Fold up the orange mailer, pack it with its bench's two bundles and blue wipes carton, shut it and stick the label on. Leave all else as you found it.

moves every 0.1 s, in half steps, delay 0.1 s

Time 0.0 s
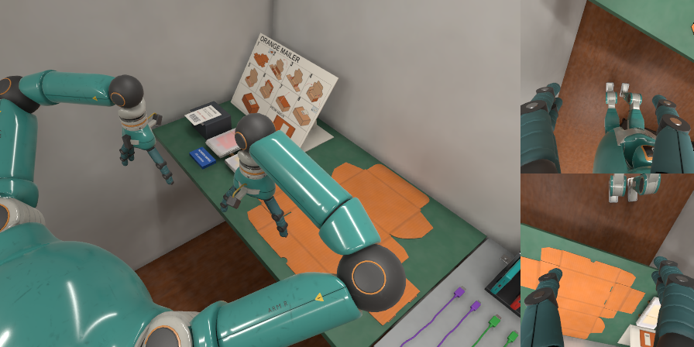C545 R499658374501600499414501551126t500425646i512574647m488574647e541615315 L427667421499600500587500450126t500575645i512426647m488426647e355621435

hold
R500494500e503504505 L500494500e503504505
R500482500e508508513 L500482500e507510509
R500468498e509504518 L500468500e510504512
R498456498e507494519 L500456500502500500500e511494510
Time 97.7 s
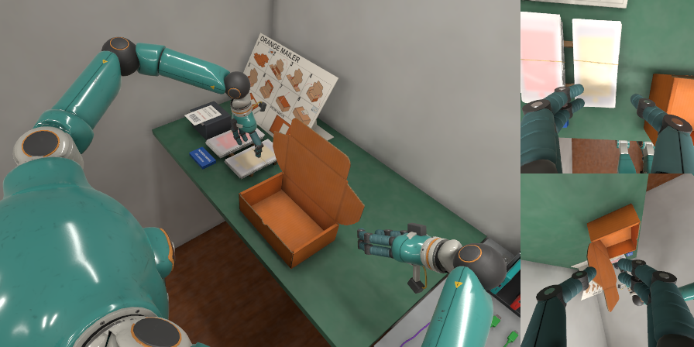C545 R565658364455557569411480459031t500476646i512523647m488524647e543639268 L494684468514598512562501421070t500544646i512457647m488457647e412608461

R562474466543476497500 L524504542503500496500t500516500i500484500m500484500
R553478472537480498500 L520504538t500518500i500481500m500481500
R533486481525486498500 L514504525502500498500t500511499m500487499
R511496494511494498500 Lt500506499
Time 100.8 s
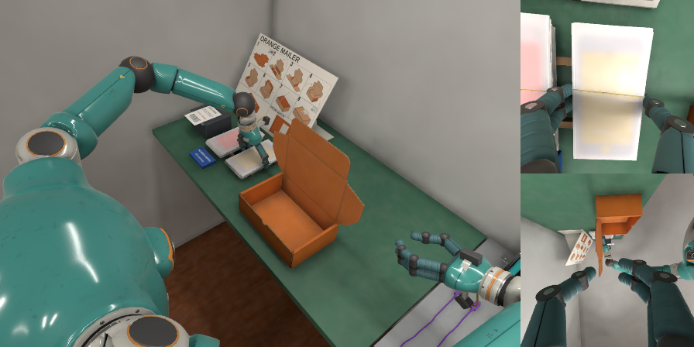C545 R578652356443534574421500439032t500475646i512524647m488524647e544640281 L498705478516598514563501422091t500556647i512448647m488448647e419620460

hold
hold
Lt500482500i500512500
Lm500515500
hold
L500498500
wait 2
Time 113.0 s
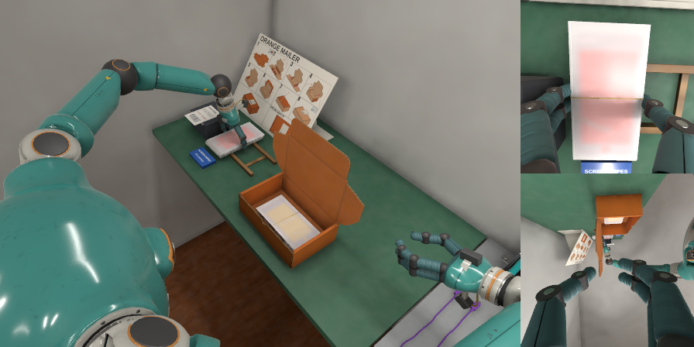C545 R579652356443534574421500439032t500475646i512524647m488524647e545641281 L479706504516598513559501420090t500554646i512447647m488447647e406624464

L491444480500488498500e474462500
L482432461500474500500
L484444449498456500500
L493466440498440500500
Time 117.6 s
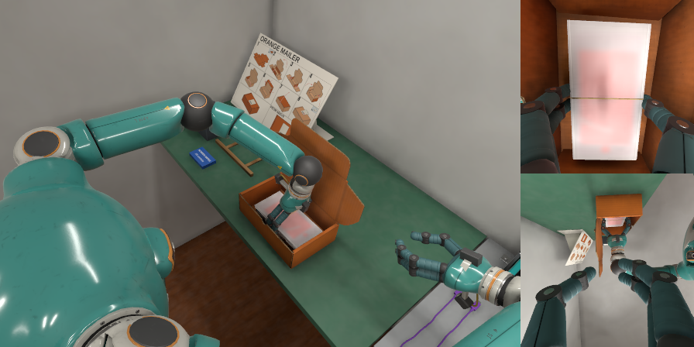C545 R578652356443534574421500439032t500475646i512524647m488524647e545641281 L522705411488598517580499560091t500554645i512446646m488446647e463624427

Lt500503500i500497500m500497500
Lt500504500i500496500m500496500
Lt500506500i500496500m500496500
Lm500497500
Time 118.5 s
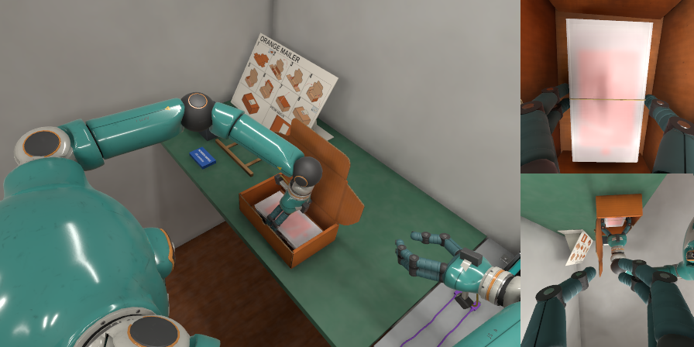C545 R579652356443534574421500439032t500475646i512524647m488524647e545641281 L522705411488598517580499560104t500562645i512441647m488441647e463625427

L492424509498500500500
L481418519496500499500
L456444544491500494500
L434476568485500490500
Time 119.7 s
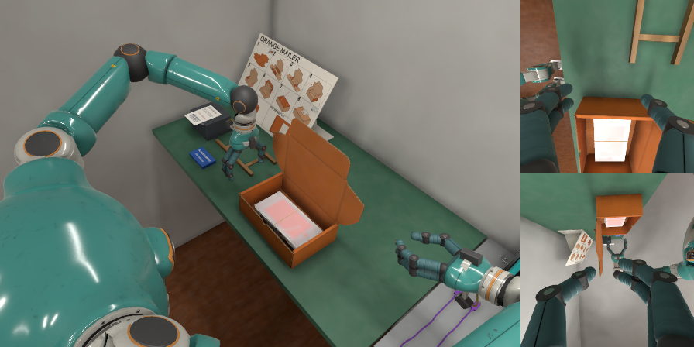C545 R579652356443534574421500439032t500475646i512524647m488524647e545641281 L489686446500600501580499560097t500557646i512444647m488443647e417611460

L424504571t500497500i500504500m500505500e421492510
L423504573500498500500t500497500i500504500e420492505
L423504573t500499499i500503499m500503499e427492500
L421506572t500498500i500504500m500504500
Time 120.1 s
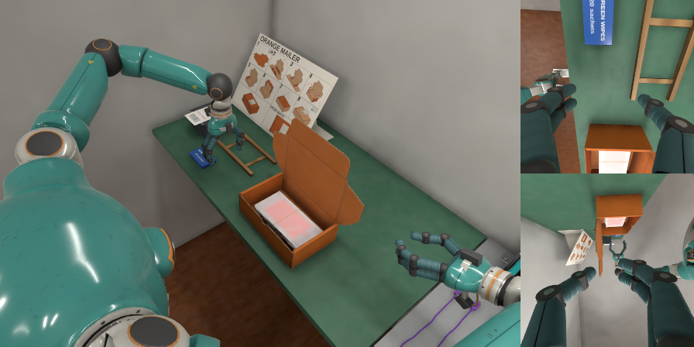C545 R579652356443534574421500439032t500475646i512524647m488524647e545641281 L472686463500600501580499560088t500554646i512449647m488448647e398610463

L423504573t500497500m500504500
L426508569t500496500
L459500542
L486500512i500503500m500503500
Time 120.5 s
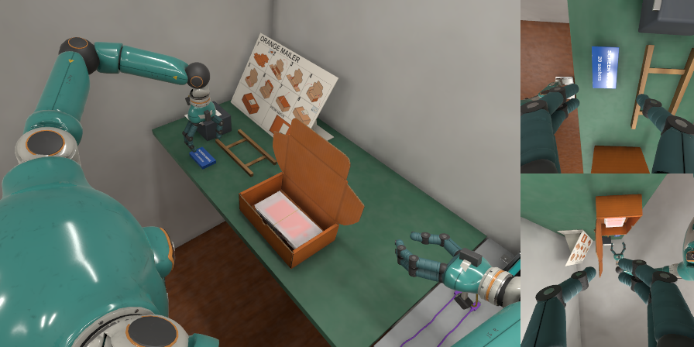C545 R578652356443534574421500439032t500475646i512524647m488524647e544640281 L456688477500600500580500561083t500551646i512452647m488452647e384609462

L500500500t500499500i500501500m500501500
Lt500497500i500503500m500504500
L500508502t500499500i500499500m500499500
L493544505m500499500
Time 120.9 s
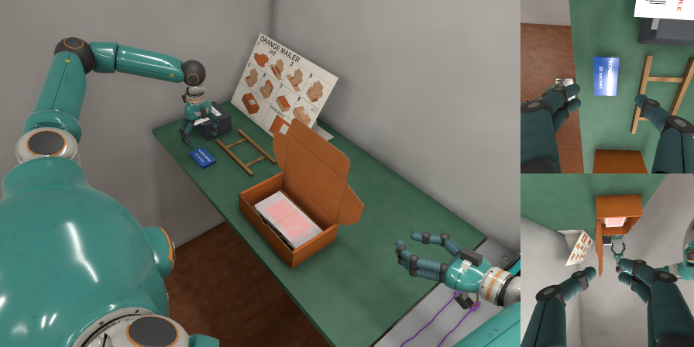C545 R579652356443534574421500439032t500475646i512524647m488524647e544640281 L453688480500600500580500561078t500548646i512454647m488454647e382609462

L489578508500498500500
L491580509
L497562504
L500544500
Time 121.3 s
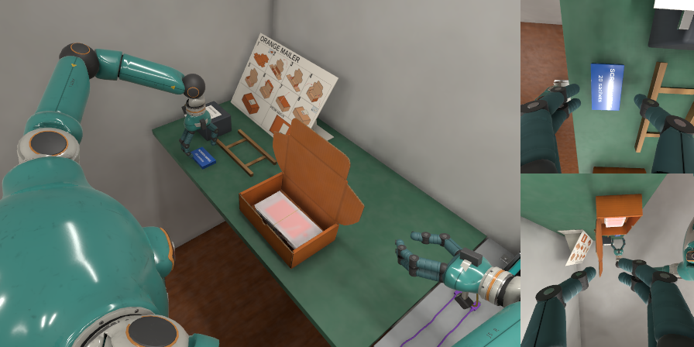C545 R579652356443535574421500439032t500475646i512524647m488524647e544640281 L451701482500600500579500561078t500548646i512453647m488453647e384614463

L500530500
L500518500
hold
hold
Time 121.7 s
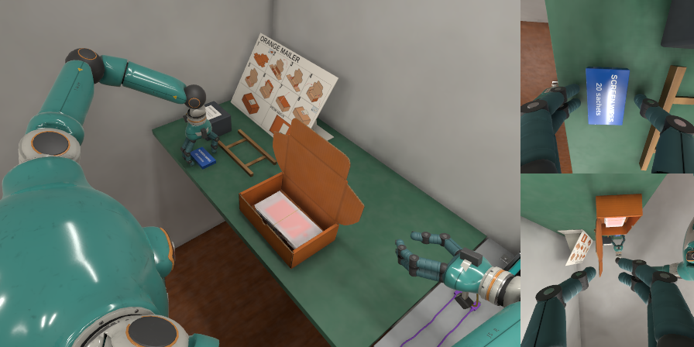C545 R579652356443534574421500439032t500475646i512524647m488524647e544640281 L451708482500600500579500561078t500548646i512453647m488453647e386617464

Lt500496500i500503500m500504500
Lt500488500i500511500m500512500
Lm500512500
Lt500489500i500512500m500512500
L500500500t500490500i500512500m500510500
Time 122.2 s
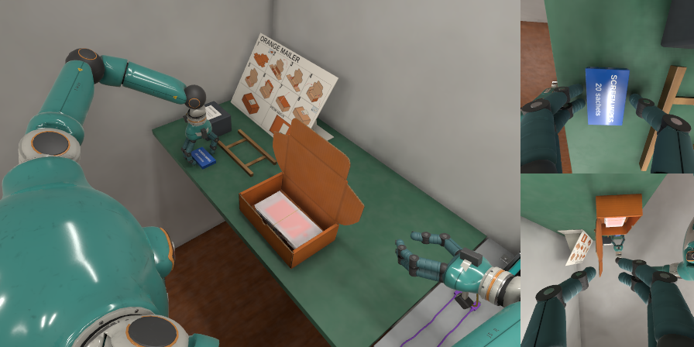C545 R579652356443534574421500439032t500475646i512524647m488524647e544640281 L451708482500600501579500561061t500539646i512460647m488462647e386617464

Lt500495500i500505500m500505500
Lt500499500i500501500m500501500
Lt500493498i500504499m500505499
Lt500488497i500508498m500509498
Lt500485496i500511497m500511497
Li500510498m500511498
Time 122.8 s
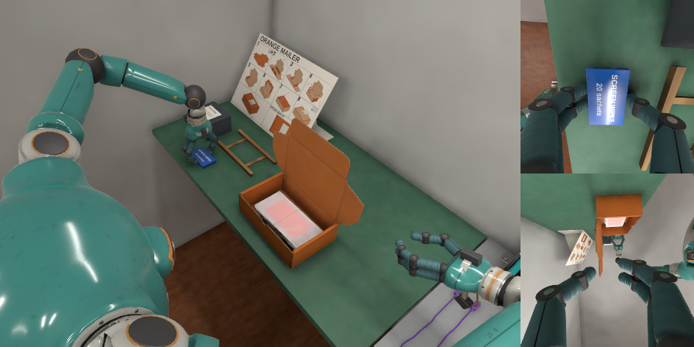C545 R579652356443534574421500439032t500475646i512524647m488524647e544640281 L451708482500600501579500561051t500534646i512466647m488467647e386617464

Lt500486497i500511498m500512498
hold
hold
L500488500
L502470500
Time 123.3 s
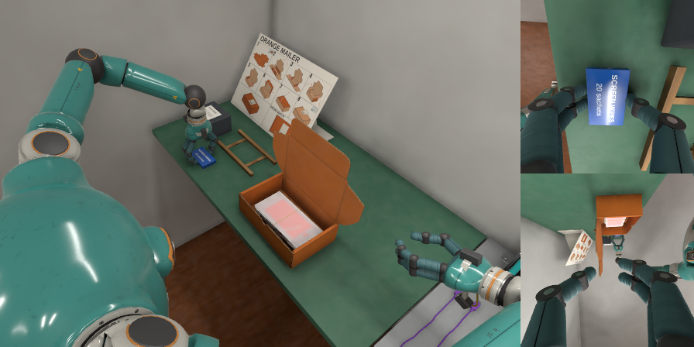C545 R579652356443534574421500439032t500475646i512524647m488524647e544640281 L451708482500600501579500561050t500533645i512467646m488467647e386617464

L512442500
L523426494e505470497
L545436473
L563460451
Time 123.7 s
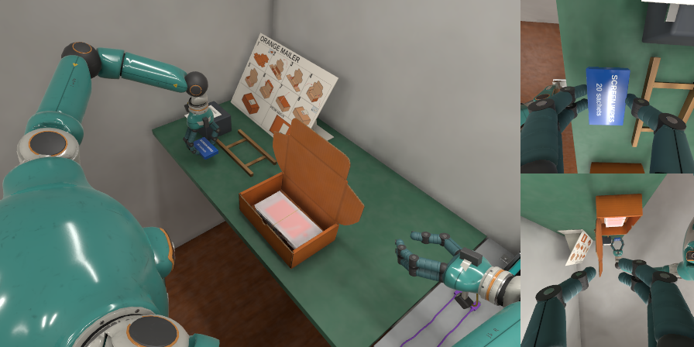C545 R578652356443535574421500439032t500475646i512524647m488524647e544640281 L455696481500600501579499561050t500533645i512467646m488467647e385613463

L573474439
L573482435
L573482437500502500500
L573482435e568494495
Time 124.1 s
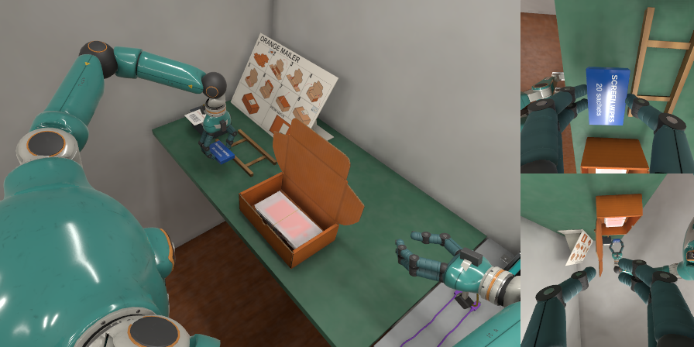C545 R579652356443534574421500439032t500475646i512524647m488524647e545641281 L471690467500600501579500561050t500533645i512467646m488467647e396612463

L573484435e570494491
L571484437e573496487
L571486435498502500500
L570490430
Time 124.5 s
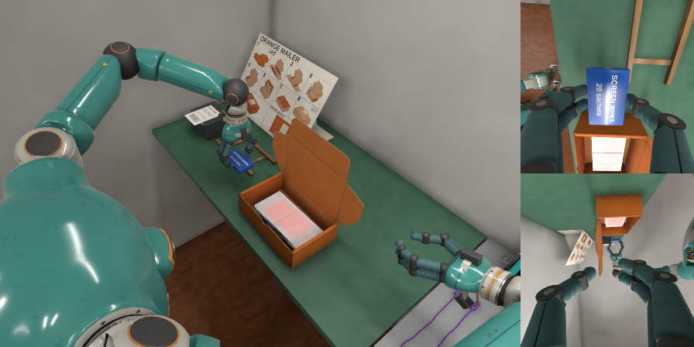C545 R579652356443535574421500439032t500475646i512524647m488524647e545641281 L487686452500600501580500560050t500533645i512467646m488467647e412611461

L566494428
L565498425
L563500425
L563500425
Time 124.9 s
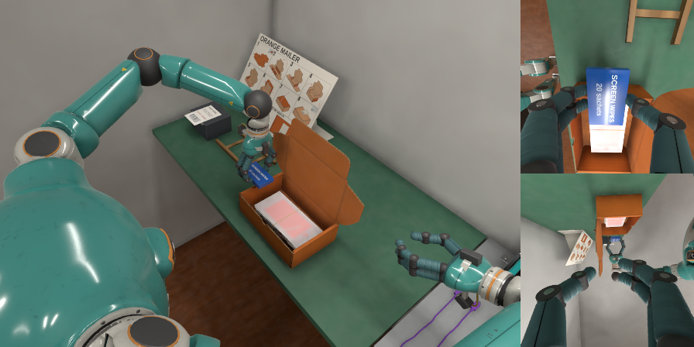C545 R579652356443535574421500439032t500475646i512524647m488524647e545641281 L501685436500600500580500560050t500533645i512467646m488467647e428612456

L563502425e572502457
L563502425e573500451
L563502423
L558502428
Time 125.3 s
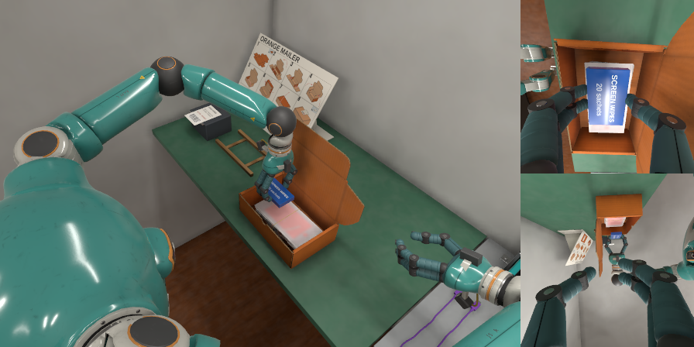C545 R579652356443535574421500439032t500475646i512524647m488524647e545641281 L515686419500600501580500560050t500533645i512467646m488467647e444612446

L536498455
hold
L500500502
hold
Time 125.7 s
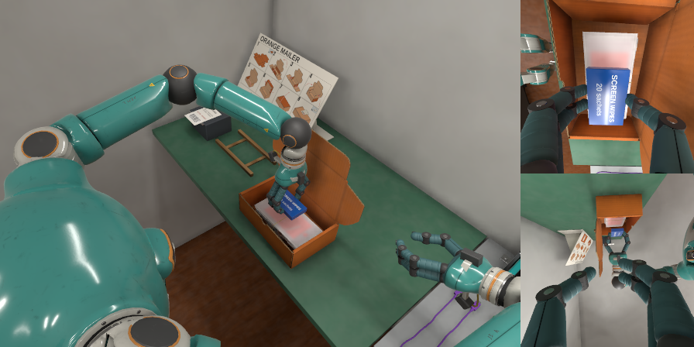C545 R579652356443534574421500439032t500475646i512524647m488524647e545641281 L521686411500600501580500560050t500533645i512467646m488467647e453614439

L500506500
L502534500
L504562503
L504560503
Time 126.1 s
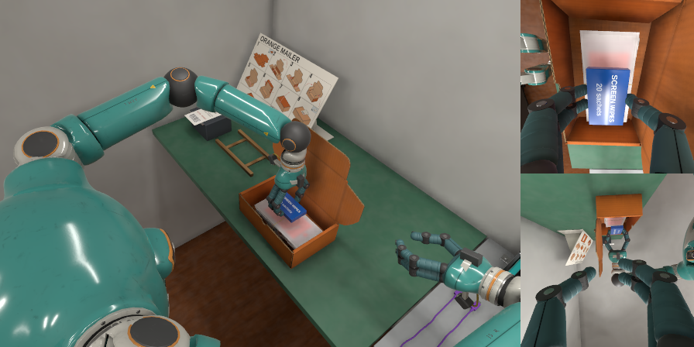C545 R579652356443534574421500439032t500475646i512524647m488524647e545641281 L522691411500600500580500560050t500533645i512467646m488467647e453615439

L502538502
L500526500
L498520500
L500510500
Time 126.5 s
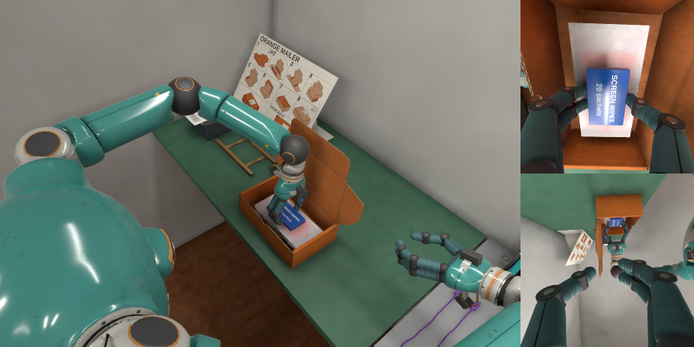C545 R579652356443534574421500439032t500475646i512524647m488524647e545641281 L522699412500600500580500560050t500533645i512467646m488467647e454621438

hold
hold
L500500500
hold
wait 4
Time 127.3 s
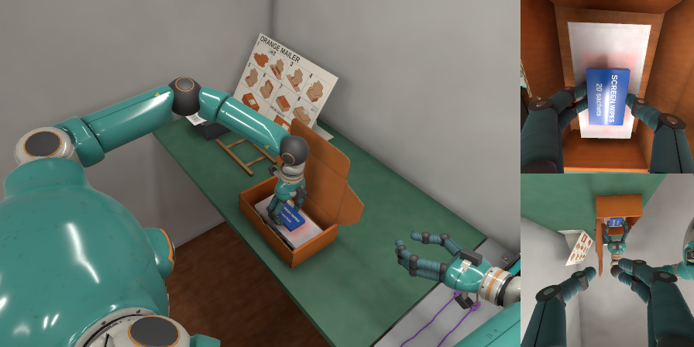C545 R579652356443534574421500439032t500475646i512524647m488524647e545641281 L522699412500600500580499560050t500533645i512467646m488467647e454622438

hold
L500500500
Lt500490498i500507499m500508498
Lt500497500i500502500m500502500
Lt500501500i500499500m500499500
Lt500502500i500498500m500498500
Lt500503500i500497500m500497500
Lt500504500i500496500m500496500
Lt500509500i500489500m500491500
Li500489500
Li500490500m500495500
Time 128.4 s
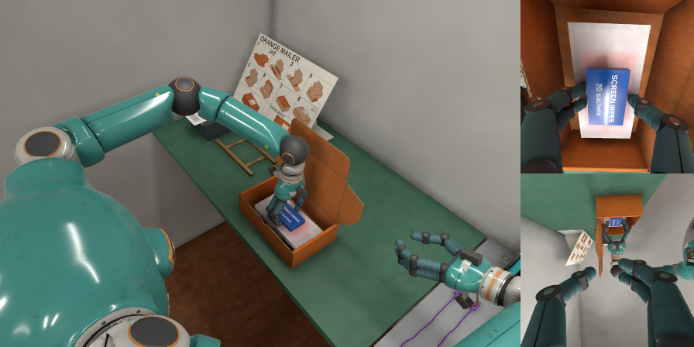C545 R579652356443534574421500439032t500475646i512524647m488524647e545641281 L522699412500600501580499560062t500540646i512461647m488461647e454621438

hold
L500496500i500501500
L500474500i500504500
L497448504498500500500t500499500m500501500
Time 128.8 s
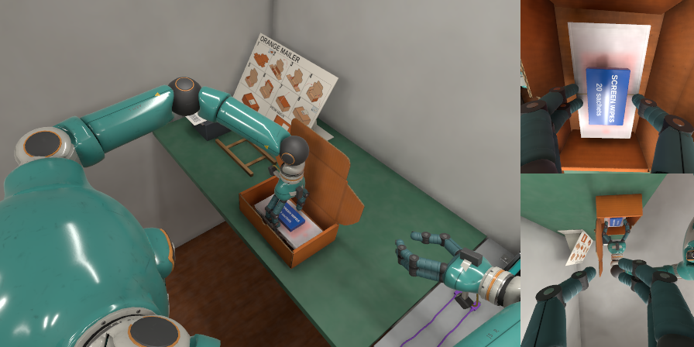C545 R579652356443534574421500439032t500475646i512524647m488524647e545641281 L522699412500600500580499560074t500545646i512452647m488457647e454621438

L480432521487500492500i500501500
L463426543477500482500t500493500i500503500m500505500
L447432562466500474500t500496500i500504500m500504500
L438440571458500469500t500495500i500505500m500505500
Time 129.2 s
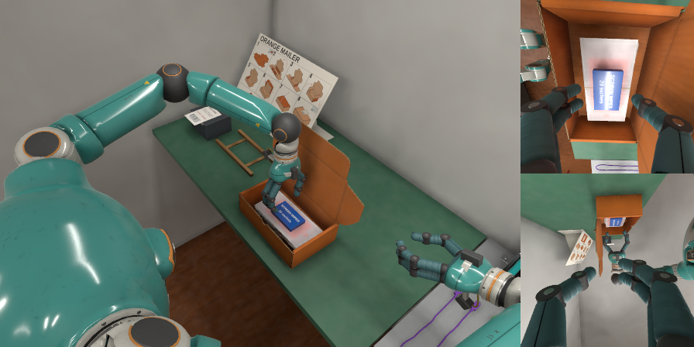C545 R579652355443534574421500439032t500475646i512524647m488524647e545641281 L519687414505600494580500560071t500544646i512455647m488457647e444615447

L435446575457500467500t500497500i500505500m500504500
R497498508502500502500 L440446573455500466500t500495500i500505500m500505500
R484494538507504507500 L454444574451500464500t500495500i500505500m500505500
R469490568514508512500 L470442572450498459500t500495500i500505500m500505500
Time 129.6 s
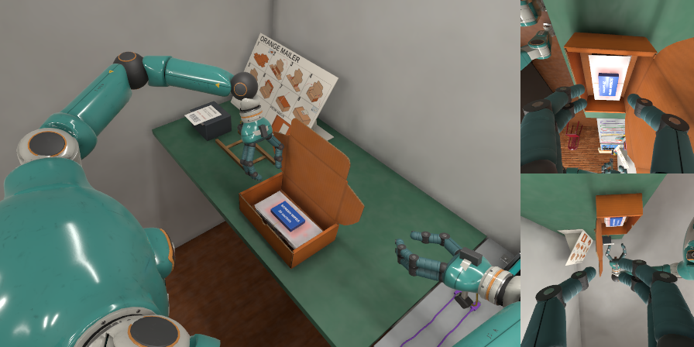C545 R578651356443534575421500439032t500475646i512524647m488524647e545641281 L505672431531587460580500560058t500537646i512461647m488463647e413618462

R463486581518510513500 L491444565448496459500t500495500i500505500m500505500
R463486581518512513500 L513446557448494459500t500495500i500505500m500505500
R463488581518512513500 L532448552448490457500t500495500i500505500m500505500
R463488581520510515500 L545450548448490457500t500495500i500505500m500505500
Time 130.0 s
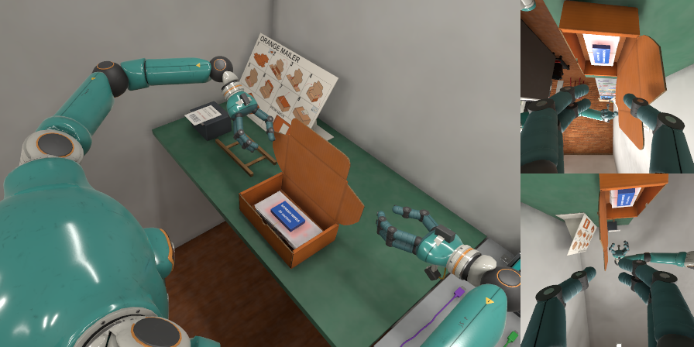C545 R571648373446519582417499445032t500475646i512524647m488524647e543649282 L503659445554553434577499563046t500531646i512467647m488469647e399628465

R463486581520510515500 L550452544446490457500t500495500i500505500m500505500
R466488572516510513500 L549458538452490460500i500505500m500504500
R479492541509506508500 L529476521471494477500t500497499i500502499m500502499
R494498511 L512494504489498492500t500493498i500505499m500505499
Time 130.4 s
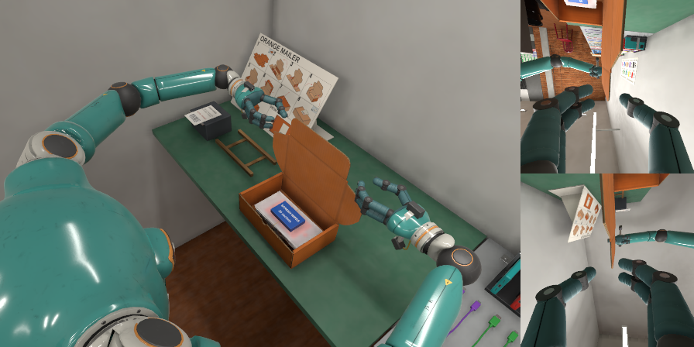C545 R563646389450504586413498450032t500475646i512524647m488524647e540657287 L512648454568511428572501569036t500526646i512472647m488474647e406642463

L503500496t500501500i500503500m500501500
R500502500 Lt500502501
R497502504 L503502494t500503501
R487500518 L513502482
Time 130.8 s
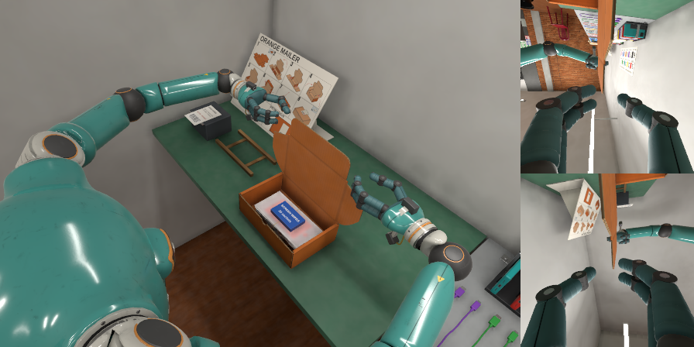C545 R562645392451501587413497452032t500475646i512524647m488524647e540658287 L515646456570500429571502570030t500524645i512476646m488477646e408644462

R477500531 L523500469e506496499
R474500534 L526500466
R472500536t500501500i500499500m500499500 L526500464t500499500i500501500m500501500
R472500536 L528500464
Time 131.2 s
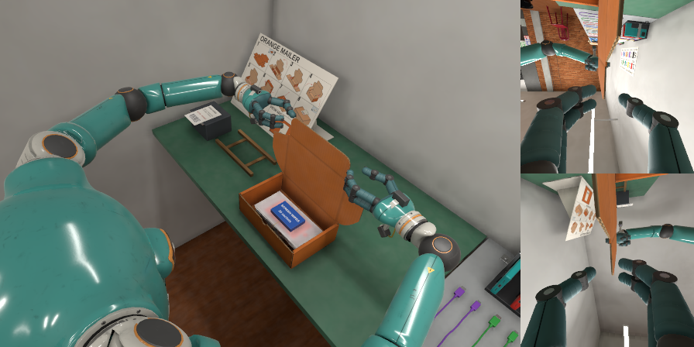C545 R558645397451501587413497451032t500475646i512524647m488524647e540659290 L518646451570500429571502570031t500525646i512476647m488477647e409644462

R476500533t500505500i500494500m500494500 L523500469t500495500i500505500m500505500
R485500518t500505500 L513502480t500495500
R495500505t500505500i500494500m500494500 Lt500495500i500505500m500505500
Rt500505500i500494500m500494500 L500500500t500495500i500505500m500505500
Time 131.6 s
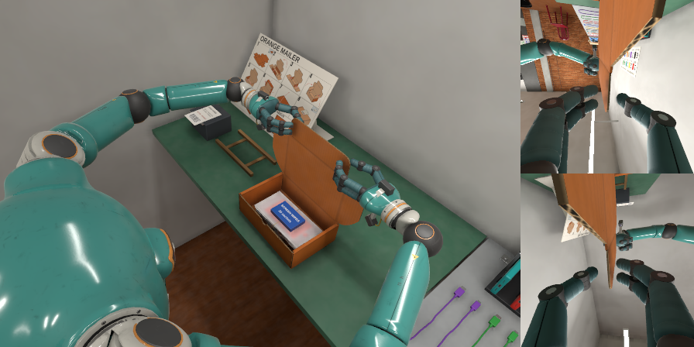C545 R553645405451501587413497451024t500479646i512520647m488520647e539660293 L524646444570500429571502570024t500521645i512480647m488480647e412645461

Rt500505500i500494500m500494500 Lt500495500i500505500m500505500
Rt500505500i500494500m500494500 Lt500495500i500505500m500505500
Rt500505500i500494500m500494500 Lt500495500i500505500m500505500
Rt500505500i500494500m500493500 Lt500495500i500505500m500505500
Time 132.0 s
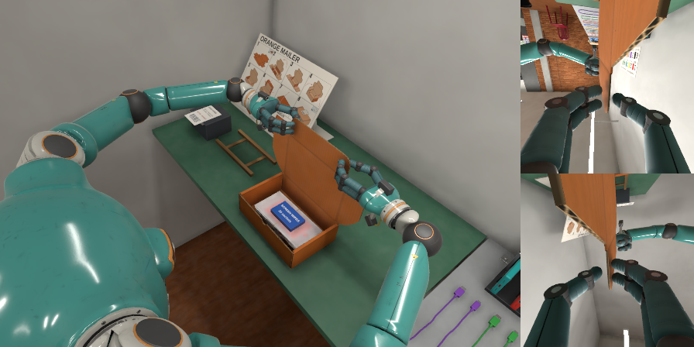C545 R553645405451501587413497451013t500484646i512514647m488514647e539660293 L524646443570500429571502570014t500516645i512485647m488485647e412645461

Rt500505500i500494499m500493499 Lt500495500i500505500m500505500
Rt500505500i500498499m500498499 Lt500500499i500505500m500505500
Rt500505500 Lt500501500i500505500m500505500
Rt500505497i500494497m500493497 Lt500499500i500501500m500501500
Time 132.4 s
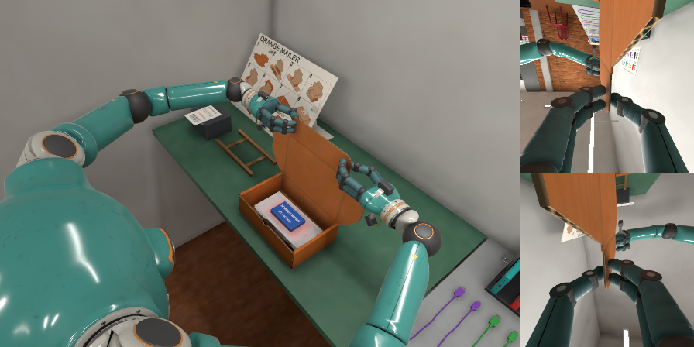C545 R553645405451501587413497451002t500490646i512508647m488508648e539660293 L524646444570500429571502570003t500511646i512490647m488491647e412645461

Rt500513493i500487495m500486494 Lt500489496i500506497m500506497
Rt500520487i500481491m500480490 L500500500500498500500t500481491i500512494m500512494
R500500498503500496500t500521487i500482491 L500500500503500496500t500477487i500516491m500516491
R497502495515492480500t500521488m500481491 L494500497515508482500
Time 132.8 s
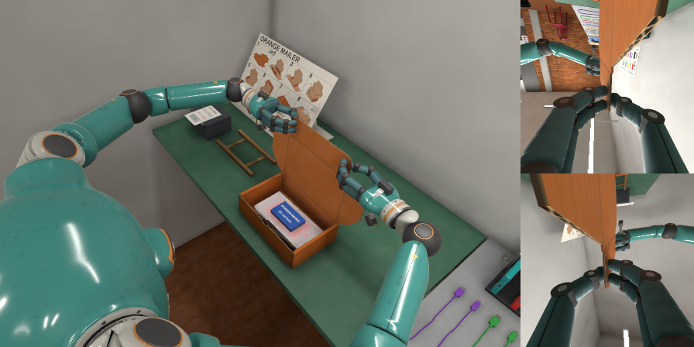C545 R552645405451501587413498451000t500492645i512507646m488507646e539660293 L524646443571500429571501571000t500509645i512494646m488494646e411645461

R493502491526486464500 L491502494530514466500i500516492m500516492
R491504491527484456500 L489504494535516461500
R491506491528484454500i500482491m500483491 L487506494537516461500i500517492
R491508491528484454500 L489508494539516462500i500518491m500514493
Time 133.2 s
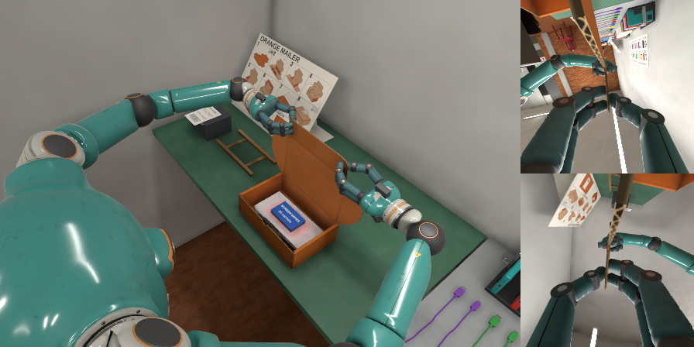C545 R551645403444500583420525446000t500492645i512507646m488505646e539661297 L522646442564500423574474562000t500508645i512493646m488495645e415647460

R491510491526484454500 L491508494538516464500
R491512492524484451500i500480490m500485492 L491512494540514464500
R493514493522486449500 L490512496542512464500
R493514493522488449500 L492514497544512467500
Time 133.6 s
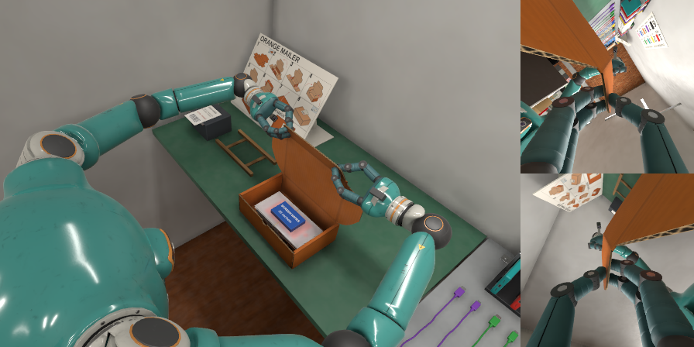C545 R548646401434507575446565446000t500492645i512508647m488505646e539659301 L519648440554507416566435537000t500508644i512492646m488496645e419647458

R493514493520488449500 L492514497544510467500
R493516493518490448500 L494514497544508469500
R493516495519492446500 L494514497546508469500t500480490i500520490
R493516495519492446500 L494514497548506469500
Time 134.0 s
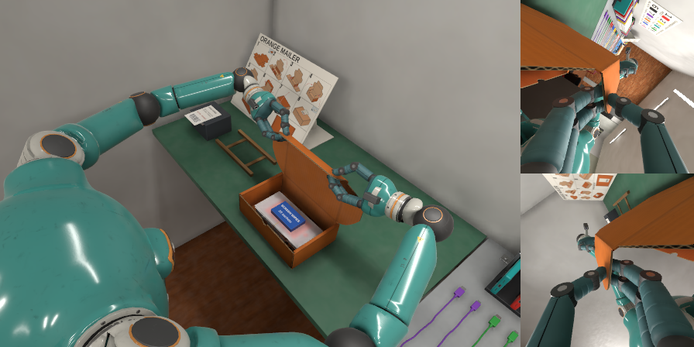C545 R546649400434521572480587455000t500492645i512508647m488505646e540656301 L517650438551522417548413507000t500508644i512492647m488495646e419645459

R495518495519494446500 L494514497548504469500e470486511
R495518495519498446500 L494514497548502467500
R495518495518498448500 L496514497544502467500
R497520495523500447500 L496516497542500464500
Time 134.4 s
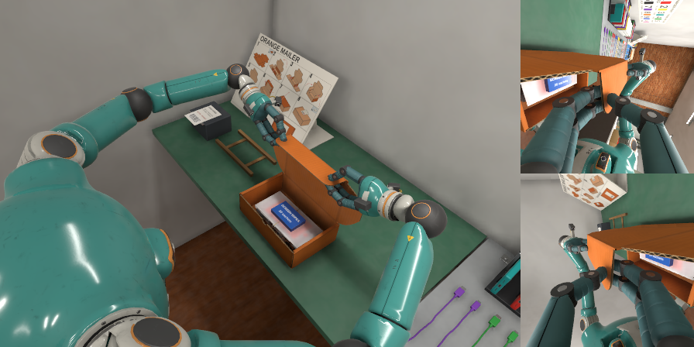C545 R545652399443536574518593469000t500493644i512508647m488506647e540657297 L516654437555537425525407473000t500507644i512491647m488494646e413643461

R498522498526502450500 L498516500541498462500t500482490i500522488m500516491
R500522498528502452500 L498516500539498460500
R502522498530500452500 L500516500537498457500
R504524501532500452500 L502516502535498457500
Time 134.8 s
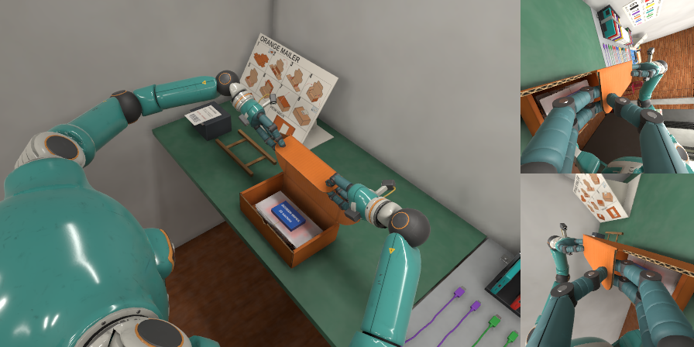C545 R544655399456539581548587485000t500493644i512508647m488506647e539661289 L516657437565540435501414449000t500507644i512491647m488494646e405647462

R504522501529502458500t500514493i500485492m500488494 L501514504531500460500t500487494i500516492m500512494
R502516498516502474500t500504498i500495498m500496498 L500506502518500475500t500496498i500505498m500504498
Rt500499500i500501500m500501500 Lt500501500i500499500m500499500
Rt500498500i500502500m500502500 Lt500502500i500498500m500498500
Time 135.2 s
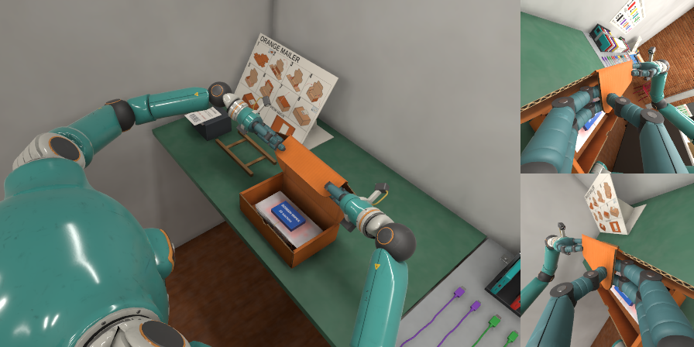C545 R545658399466533588570571500000t500492644i512509647m488506647e536668285 L516661437575534443480430432000t500507644i512490648m488493646e399653461

R502506500500500500500t500498500i500503500m500504500 Lt500504500i500498499m500497500
Rt500497500i500505500m500506500 Lt500505500i500497499m500496500
R498506502t500489500i500511500m500513500 Lt500513501i500490499m500488500
Rt500487500i500511499m500512500 Lt500511501i500491499
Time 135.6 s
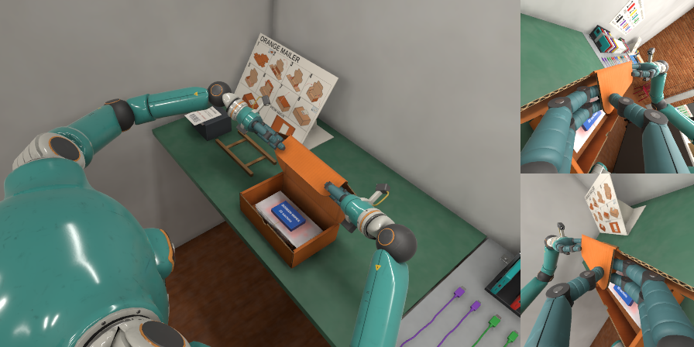C545 R545659399466533588571571500008t500486645i512512647m488511647e536668284 L516660438576533443480430432008t500512644i512486647m488489647e399653461

Rt500488500i500511499 Li500494499
Rt500492500i500509499 Li500499500
R500502502497500504500t500493500i500510500m500504500 L502500500497500504500t500504500i500497500m500496500
R500496502487500516500t500495500i500510500 L502498500487500516500t500504500
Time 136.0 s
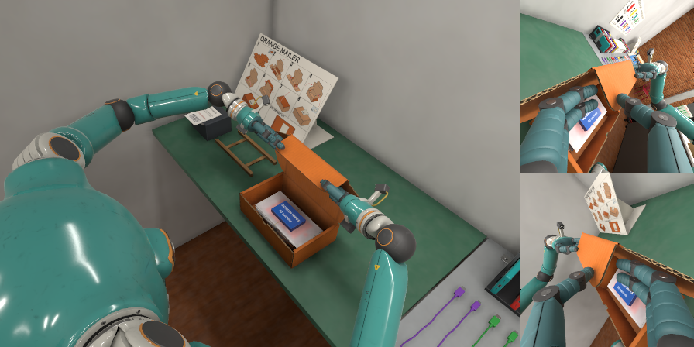C545 R545659399466533588570571500033t500472645i512522646m488521647e535668284 L516660438575533443480429432026t500522645i512478647m488479647e399653461

R500492500477500529500t500494499i500511500m500506500 L500494500477500529500t500507500i500495500m500495500
R500490500474500534500t500498500i500509500e512474524 L500490500474500534500t500506501m500496500
R500490500474500534500t500501501i500504501m500506500e510476528 L500490500474500534500t500507500i500495500m500495500
R500488500474500534500t500503501i500499501 L500490498474500534500t500506500i500496500m500495500
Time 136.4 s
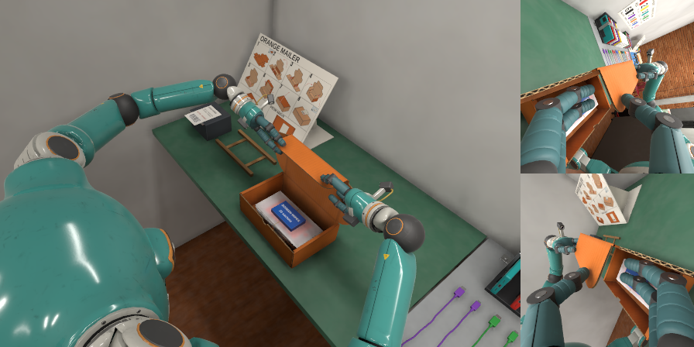C545 R545657399459539582554583487047t500466645i512533646m488527647e538664288 L516658438568539438497417445039t500529646i512474647m488474647e403649462

R503492496475500532500t500501500i500500501m500498500 L497492504476500533500t500506500i500496500m500496500
R518494477482500523500t500502500i500498500m500502500 L482494525482500523500t500501500
R536496453490500513500 L464496547490500515500t500498500
R547498437495500505500 L452498561m500499500
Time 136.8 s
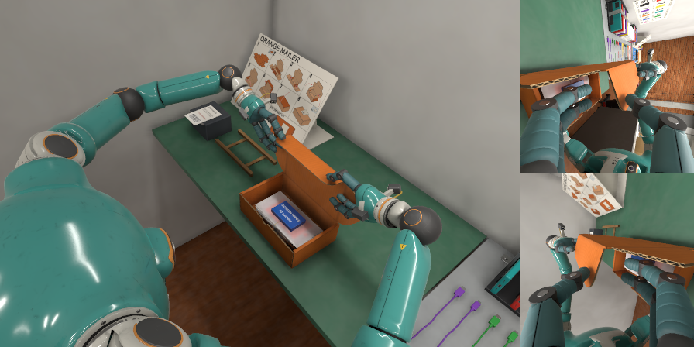C545 R547656395450542576535590474047t500467646i512532647m488529647e540658291 L513657441559542431515410459048t500534645i512470647m488470647e407644462

R547500437 L452498561
R528500462 L472500536
hold
hold
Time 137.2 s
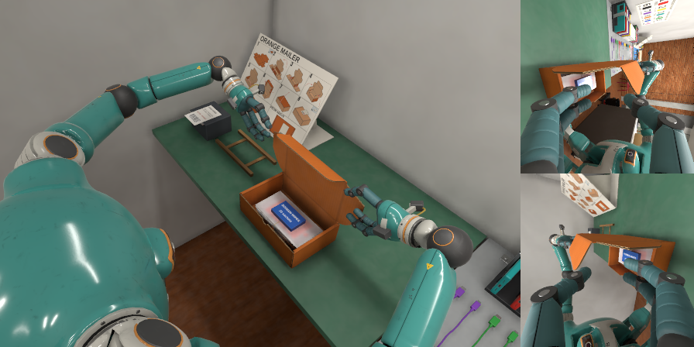C545 R555656384450542576534590472046t500468646i512531646m488531647e541656285 L505657451559542431517410459046t500532645i512469647m488469647e402643463

hold
Rt500499500 L500500500
hold
R500500500
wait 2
R509500497508490477500t500502500m500499500 L501502508521510485500t500499500i500501500m500501500
R515502496518478454500t500501500 L501504516541522472500
